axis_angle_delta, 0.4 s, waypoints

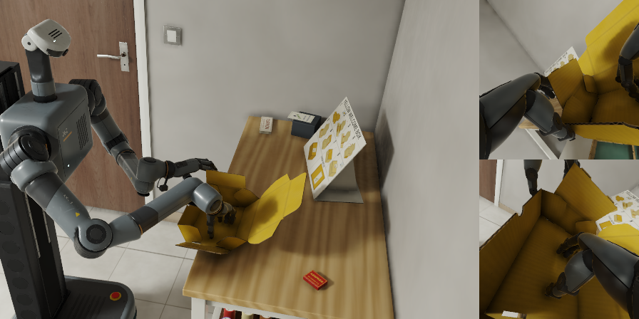R 587 4 799, 2 0 -100, 31 95 0, 72, tips 16 4 124, 28 91 125, 6 94 124, -17 94 121. L 514 168 866, 55 30 -78, -67 -40 -62, 80, tips 17 2 124, 28 -94 125, 6 -94 125, -17 -95 121. Base. Camera 752 -1262 1870, -7 85 -53, 99 12 6

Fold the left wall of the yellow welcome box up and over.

right position: -0.2 -0.4 -1.7; rotation: 0.11 0.99 0.01 0.6; gripper: 7.8; thumb: 0.1 -0.3 0.0; index: 0.1 0.3 0.0; middle: 0.0 0.0 0.0; ring: 0.0 0.0 0.0
left position: 1.9 -2.3 0.2; rotation: -0.60 0.41 -0.69 0.8; gripper: 6.1; thumb: 0.1 -1.5 0.1; index: -0.1 0.8 0.0; middle: 0.0 0.4 -0.1; ring: 0.1 0.6 0.0
base: 0.0 0.0 0.0
